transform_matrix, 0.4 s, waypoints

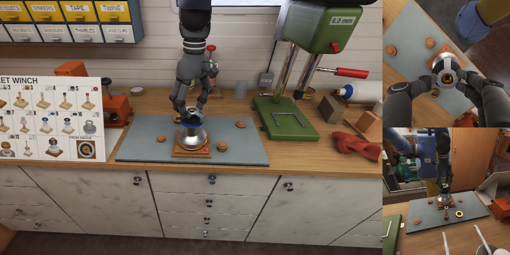R 620 75 188, -1 2 -100, -73 68 2, 40, tips 0 -31 176, 15 31 178, -15 32 178. Camera 140 10 499, 77 11 -63, 14 -99 0
matrix: -0.679 -0.734 -0.010 0.620 -0.734 0.679 0.018 0.075 -0.006 0.020 -1.000 0.188; gripper: 0.040; thumb: 0.000 -0.031 0.176; index: 0.015 0.031 0.178; middle: -0.015 0.032 0.178

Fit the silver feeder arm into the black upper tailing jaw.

matrix: -0.679 -0.734 -0.010 0.620 -0.734 0.679 0.018 0.076 -0.007 0.020 -1.000 0.183; gripper: 0.025; thumb: 0.000 -0.018 0.173; index: 0.015 0.021 0.175; middle: -0.015 0.022 0.175
